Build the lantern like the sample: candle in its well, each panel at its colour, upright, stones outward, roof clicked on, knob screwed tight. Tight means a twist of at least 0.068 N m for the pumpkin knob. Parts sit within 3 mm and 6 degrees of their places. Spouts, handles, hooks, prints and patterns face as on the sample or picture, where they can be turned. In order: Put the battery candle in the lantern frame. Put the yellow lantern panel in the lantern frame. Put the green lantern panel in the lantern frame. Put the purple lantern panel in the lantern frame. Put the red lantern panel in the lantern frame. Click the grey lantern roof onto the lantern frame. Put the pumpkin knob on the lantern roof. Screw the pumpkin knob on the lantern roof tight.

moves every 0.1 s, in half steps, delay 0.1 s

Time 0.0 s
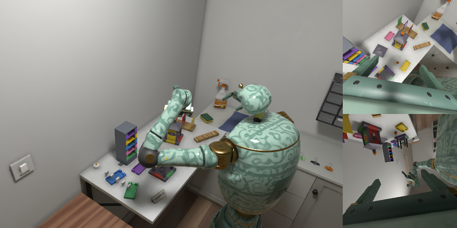C533 R602702602420521445558507419110e682744600 L520683536501579561600499500110e488689460

hold
R502496499e506492501 L502496499
R502486499e521476501 L502486499e504484492
R502476499e530458503 L503476498e506470488
R503464498e530444500 L502464496e508460484
R502456496501500502500e527438499 L502456496501500502500e508454487
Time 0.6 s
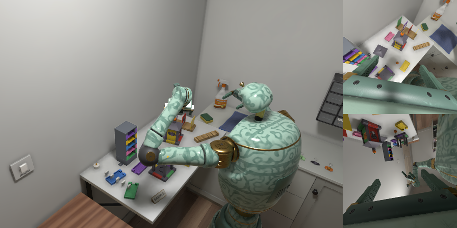C533 R602699602420522444558507419110e686739601 L520679536501579561600499500110e488686459

R500448497e524432502 L500446497e508448491
R500446500e520434503 L500446500e506448495
R501452502e516440501 L500452500e507452492
R500458500e512446499 L500460500e507458492
R500458500e512446499 L500458500e507458492
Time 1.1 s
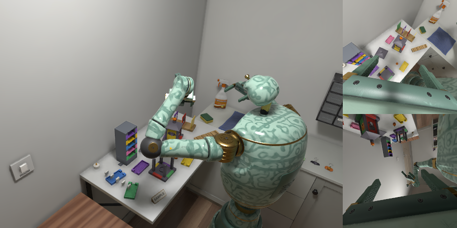C533 R602686602420521444558508419110e691722601 L520666535500579562600500500110e490672457

R502460499e510448497 L502460499e505458494
R502458499e510450497 L502458499e505458494
R500460500e509450498 L500460500e505460494
R500462500e508450497 L500462500e505460494
R500462500e508450497 L500462500e505460494
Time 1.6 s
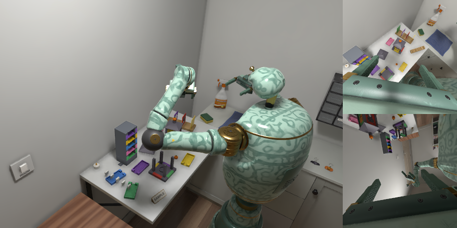C533 R602676602420521445558508419110e694708601 L520656535500579562600500500110e492661455

R500458500e508448497 L500458500e505456494
R500454500e507446500 L500456500e505454496
R500458500e507448500 L500458500e505456496
R500460500e507450500 L500458500e505458496
R500460500e507450500 L500460500e505458496
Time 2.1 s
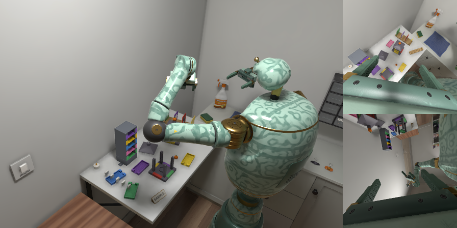C533 R602664602420521445558508419110e696694600 L520644536500579561600500500110e493649454

R500462500e508452497 L500462500e504460495
R500462500e508450497 L499462498e504460495
R500466500499500498500e510450497 L499466498e504460492
R500472500e512454496 L500472500e504466492
R500486500e510470497 L500486500499500498500e502480496
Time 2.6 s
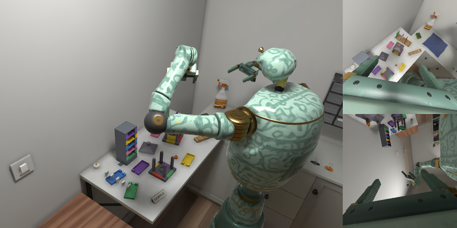C533 R602654602420521444558507419110e698680600 L520634536500579562600500500110e494638452

Re507486500 L500494500e500492497
hold
hold
hold
hold
hold
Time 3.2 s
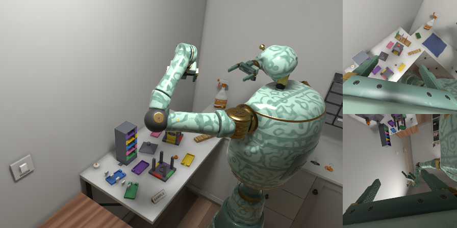C533 R602653602420521444558507419110e700676600 L520633536501579561600499500110e494635452

R497494500497502502500
R492490499492504506500
R487488500487506510500e499510496
R481482502484508512500e501510494
R478476504479512516500e498516491
R476472508473514518500e496522488
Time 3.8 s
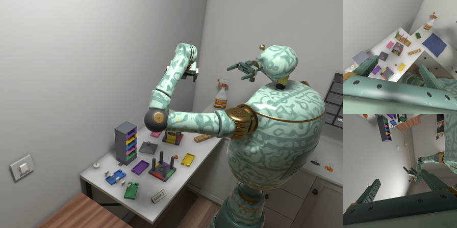C533 R599650602416512447554504416110e699678599 L520633536501579561600499500110e494635452

R477470515465516519500e496526485
R477466523459520521500e497528482
R480464530453522524500e497532480
R486468541447524523500e496534475
R491474554440526523500e497536472
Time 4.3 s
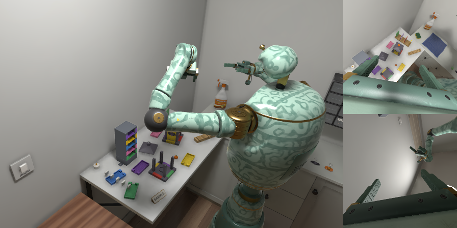C533 R593642607409480463541483410110e698685595 L520633536501579561600499500110e494635452

R498482567433528524500e499538468
R507498578427528523500e499538466
R514516588421530522500e498538461
R522538591417532520500
R529564591415532517500
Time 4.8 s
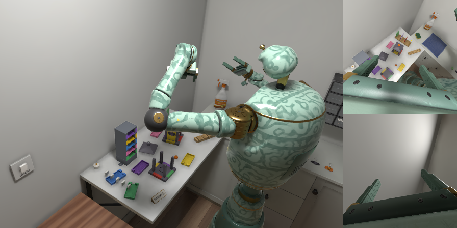C533 R593640626413452510527435429110e698695587 L520633536501579561600499500110e494635452

R537588588412532514500
R541610577413532511500
R546630560412534509500
R550648542412534507500
R551654521416532501500
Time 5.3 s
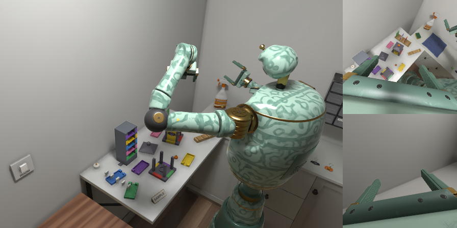C533 R603666648430475567525404490110e699703574 L520633536501579561600499500110e494635452

R554658499419532499500
R556656478424530495500
R554646462430528493500e503518455
R554634449436526491500e504514459
R552620440442524489500e504512459
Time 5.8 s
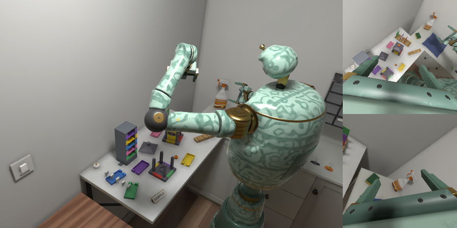C533 R617706646452532582529418549110e700709561 L520633536501579561600499500110e494635452

R549604435446520488500e502508463
R543588435453516488500e502506466
R538572438460514487500e501506472
R536558445468512487500e502504476
R529544453474510489500
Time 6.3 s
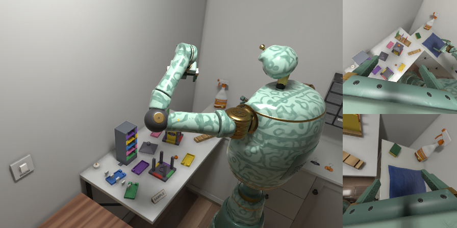C533 R630733629471570565534444576110e701711551 L520633536501579561600499500110e494635452

R522530463480506493500
R515520473486504495500
R509512486492502496500
hold
hold
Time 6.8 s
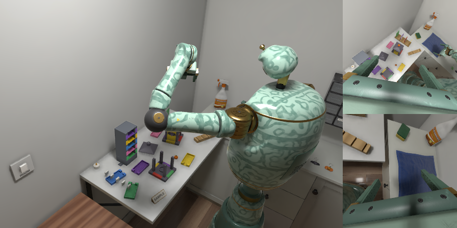C533 R636741620479582554535455582110e701712546 L520633536501579561600499500110e494635452

hold
hold
L505500504502502499500
L513502510504506495500
L521502517507512492500
L528500524509516488500
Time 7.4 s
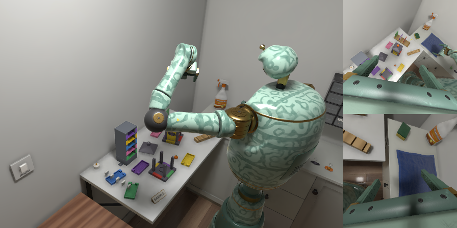C533 R636741620479582553535455582110e701712546 L521633537503578562600497498110e494636452

L536500528511518484500e498514514
L544496534514520479500e498516514
L552492536517524472500e497528520
L559486538520526467500e498532524
L562478538523526460500e499538521
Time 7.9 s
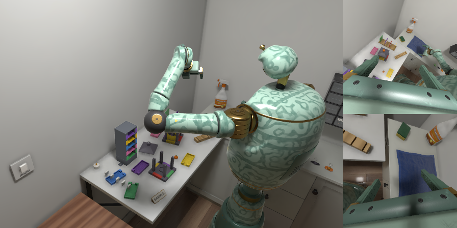C533 R636741620479582553535455582110e701712546 L531633545528569567596482479110e494641456

L562468536526524452500e501544522
L555456533528520444500e503554520
L546442530530516437500e505556516
L527430529530512427500e508562514
L501424527528504418500e514568515
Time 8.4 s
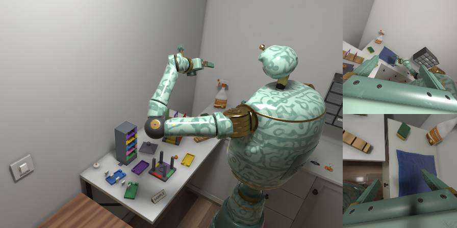C533 R636741620479582553535455582110e701712546 L547623554565530570573450453110e494653463

L469424526526498412500e518574511
L435430527524490406500e523576507
L398446528519482403500e528578504
L361474528512476398500e534582499
L332510527504472394500e541582494
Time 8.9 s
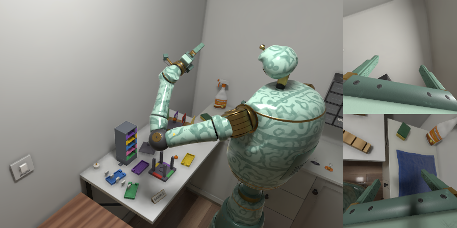C533 R636741620479582553535455582110e701712546 L535604562556460572520422441110e499671465

L313556522498466391500e544580489
L305604515489460393500e549578482
L312652504481460396500e554572479
L330692488475458398500e558568474
L356728469469458400500e563564470
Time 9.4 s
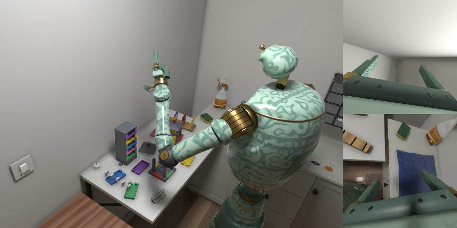C533 R636741620479582553535455582110e701712546 L491619567487443581467426442110e511691461

L388744452466460405500e563556470
L418744432463462412500e563548470
L446734413465462418500e561544471
L470718397467464424500e561538474
L485694388471464432500e557532479
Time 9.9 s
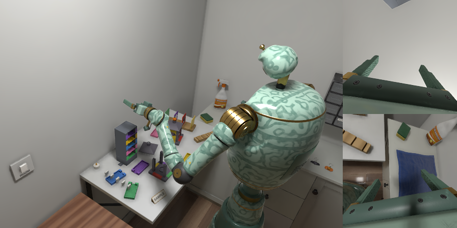C533 R636741620479582553535455582110e701712546 L459686552430512571432457441110e527705453

L496660385474464439500e552526486
L503636382477462447500e547524492
L510612387480464455500e544520495
L517594397483468461500e538516497
L521578409485472467500e533512497
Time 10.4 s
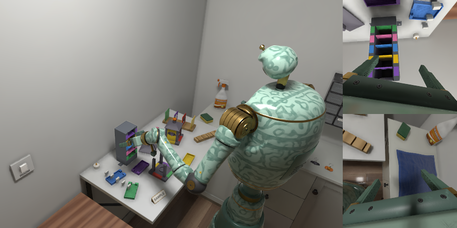C533 R636741620479582553535455582110e701712546 L458728522433563540436479426110e541712448

L522564423487478472500e528510497
L520548440490482477500
L516532458492488483500
L511518474496492491500
L506508488
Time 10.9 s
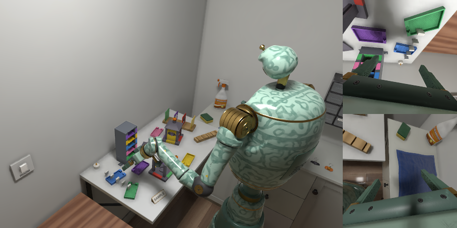C533 R636741620479582553535455582110e701712546 L463744504445581521446485417110e547715446

hold
hold
hold
hold
B501501500
B505504501
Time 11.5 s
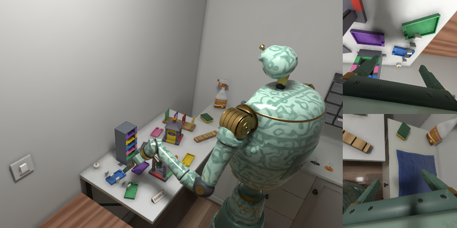C533 R636741620479582553535455582110e701712546 L464745502446582520447485416110e548715446

B511510502
B517516503
L494504499499500498500 B523522504
B527526504
B530528505
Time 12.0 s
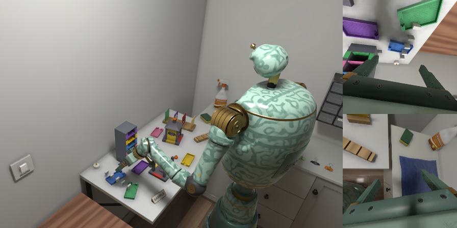C533 R623741622479582553534455583110e692712549 L453745502446582519448485416110e539715447

B532529505
B531528505
B529527505
B525524505
B520519504
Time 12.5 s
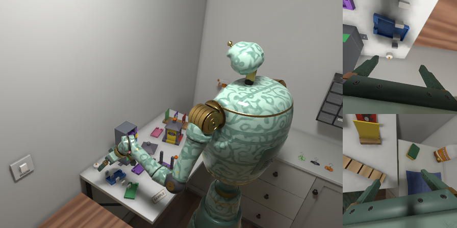C533 R598741626478582553532455583110e668712554 L430745503446582518450485415110e518715449

B515513502
B508507501
hold
hold
hold
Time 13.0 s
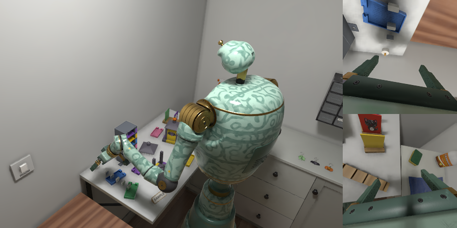C533 R591741627477582552532455584110e659712556 L423745503446582517450485415110e509715450

hold
hold
hold
hold
L492506513498500491460
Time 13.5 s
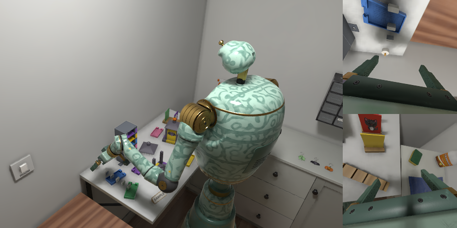C533 R591741627477582552532455584110e659712556 L423745503445582517450485415110e509715450

L481514532495500481460
L470520550495500471460
L467524563493500465475
L465526567493502460500
L470526560493502465500
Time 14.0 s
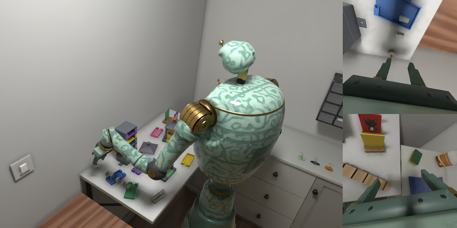C533 R591741627477582553532455584110e659712556 L417751515466593513447493415046e497712465

L478522544495500474500
L488520527497500482500
L494514512
L497508502500500497500
L500504500
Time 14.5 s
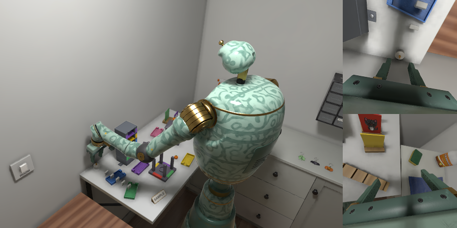C533 R591741627477582552532455584110e659712556 L412756524484598510446500416046e484702481

hold
hold
hold
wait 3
L498510501
L497522502
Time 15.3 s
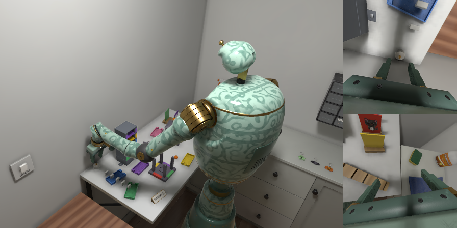C533 R591741627477582552532455584110e659712556 L412756524484598510446500416046e483702481

L497532502
L497540502
L498542501
L500538500
L500528500
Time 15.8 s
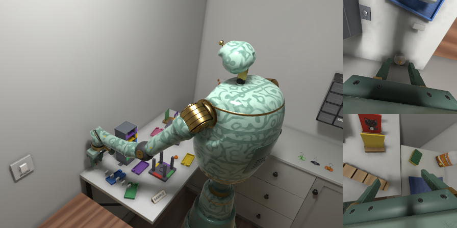C533 R591741627477582552532455584110e659712556 L412765524484598510446500416046e482700482

L499518498
L500510497
L502504499
hold
hold
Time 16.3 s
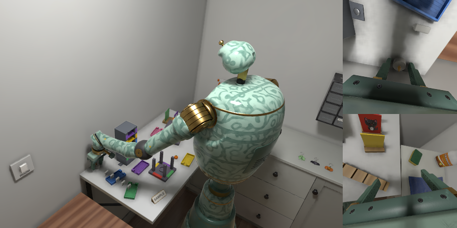C533 R591741627477582552532455584110e659712556 L412770524484598510446500416046e481700483

L500500500500502500483
hold
L500498500
hold
hold
L500500500500500500496
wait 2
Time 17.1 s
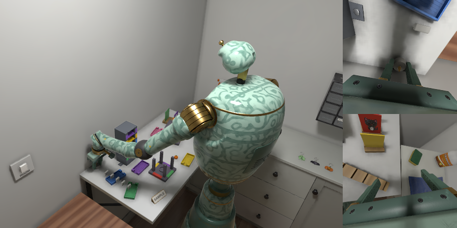C533 R591741627477582552532455584110e659712556 L412770524484598510445500416032e481700483

L502490499
L505478496
L511468494
L516460491
L526452485
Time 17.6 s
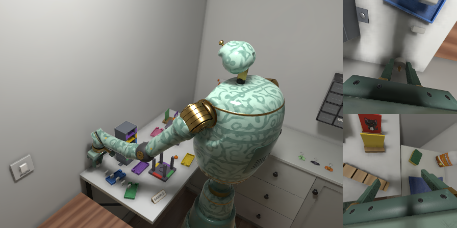C533 R591741627477582552532455584110e659712556 L413765523484598511445500416032e483702481

L536444478
L548442471500502500500
L559444465497508500500
L571450464496518498500
L579456462495528496500
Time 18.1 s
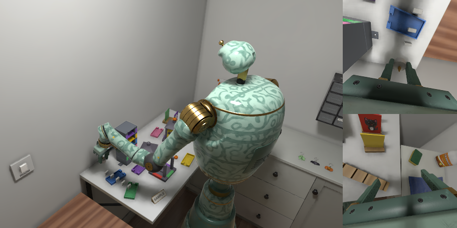C533 R591741627477582552532455584110e659712556 L425750516484598511442499419032e493710474

L589464462492536496500
L597470462492544496500
L599474465494548495500e559520465
L598476471494548495500e546512448
L599482488493552498500e518496421
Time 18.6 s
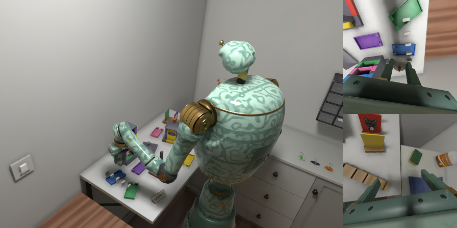C533 R591741627477582552532455584110e659712556 L450741506489599511416496446032e509717465

L600488507495558496500e489482403
L603496522495562494500e468470411
L604500534495564494500e456466436
L604502541498564494500e449466459
L607504544500566493500e444468480
